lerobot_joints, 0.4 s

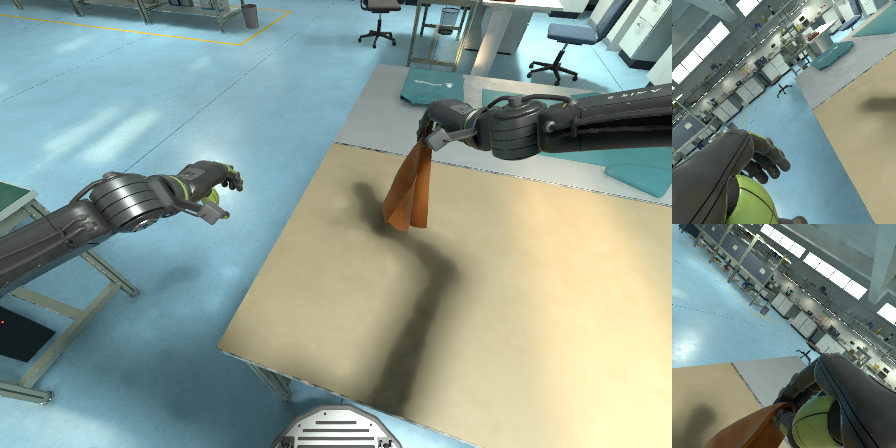R joints 127 40 -143 106 24 -27 104, 611 -186 1095, 41 11 -90, 88 23 43, 0, tips 16 48 121, 20 58 126, 4 54 124, -13 50 122, -27 53 109. L joints 51 64 -57 122 35 -53 49, 519 223 1018, 32 -8 -94, -91 24 -33, 50, tips 15 -15 125, 21 -79 125, 4 -80 126, -13 -80 121, -27 -82 109. Torso joints 475. Base. Head 0 50. Camera 101 0 1439, 64 0 -77, 0 -100 0
{"right_j1.pos": 127.4, "right_j2.pos": 40.4, "right_j3.pos": -143.2, "right_j4.pos": 105.7, "right_j5.pos": 24.3, "right_j6.pos": -27.0, "right_j7.pos": 104.4, "right_grip.pos": 0, "right_thumb_x.pos": 16.3, "right_thumb_y.pos": 47.7, "right_thumb_z.pos": 121.4, "right_index_x.pos": 19.6, "right_index_y.pos": 58.2, "right_index_z.pos": 125.9, "right_middle_x.pos": 3.8, "right_middle_y.pos": 53.7, "right_middle_z.pos": 124.0, "right_ring_x.pos": -12.8, "right_ring_y.pos": 50.2, "right_ring_z.pos": 121.8, "right_little_x.pos": -27.1, "right_little_y.pos": 52.6, "right_little_z.pos": 109.4, "left_j1.pos": 50.7, "left_j2.pos": 63.8, "left_j3.pos": -56.8, "left_j4.pos": 121.6, "left_j5.pos": 34.8, "left_j6.pos": -53.0, "left_j7.pos": 49.0, "left_grip.pos": 52, "left_thumb_x.pos": 15.1, "left_thumb_y.pos": -14.8, "left_thumb_z.pos": 124.7, "left_index_x.pos": 21.2, "left_index_y.pos": -79.3, "left_index_z.pos": 125.3, "left_middle_x.pos": 3.8, "left_middle_y.pos": -79.5, "left_middle_z.pos": 125.5, "left_ring_x.pos": -12.8, "left_ring_y.pos": -80.2, "left_ring_z.pos": 121.5, "left_little_x.pos": -27.5, "left_little_y.pos": -82.2, "left_little_z.pos": 109.4, "t1.pos": 475.0, "forward.pos": 0.0, "left.pos": 0.0, "turn_left.pos": 0.0, "pan.pos": 0.1, "tilt.pos": 50.0}

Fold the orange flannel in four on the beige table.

{"right_j1.pos": 136.4, "right_j2.pos": 39.3, "right_j3.pos": -143.3, "right_j4.pos": 112.5, "right_j5.pos": 44.7, "right_j6.pos": -31.5, "right_j7.pos": 92.2, "right_grip.pos": 0, "right_thumb_x.pos": 20.1, "right_thumb_y.pos": 74.2, "right_thumb_z.pos": 106.0, "right_index_x.pos": 19.9, "right_index_y.pos": 35.2, "right_index_z.pos": 116.0, "right_middle_x.pos": 4.9, "right_middle_y.pos": 46.8, "right_middle_z.pos": 120.4, "right_ring_x.pos": -12.8, "right_ring_y.pos": 50.2, "right_ring_z.pos": 121.8, "right_little_x.pos": -27.0, "right_little_y.pos": 52.5, "right_little_z.pos": 109.4, "left_j1.pos": 50.6, "left_j2.pos": 63.8, "left_j3.pos": -56.8, "left_j4.pos": 121.5, "left_j5.pos": 34.7, "left_j6.pos": -52.9, "left_j7.pos": 49.0, "left_grip.pos": 52, "left_thumb_x.pos": 15.1, "left_thumb_y.pos": -14.7, "left_thumb_z.pos": 124.7, "left_index_x.pos": 21.2, "left_index_y.pos": -79.1, "left_index_z.pos": 125.3, "left_middle_x.pos": 3.9, "left_middle_y.pos": -79.2, "left_middle_z.pos": 125.5, "left_ring_x.pos": -12.7, "left_ring_y.pos": -80.3, "left_ring_z.pos": 121.4, "left_little_x.pos": -27.4, "left_little_y.pos": -82.3, "left_little_z.pos": 109.4, "t1.pos": 475.6, "forward.pos": 0.0, "left.pos": 0.0, "turn_left.pos": 0.0, "pan.pos": 0.0, "tilt.pos": 50.0}
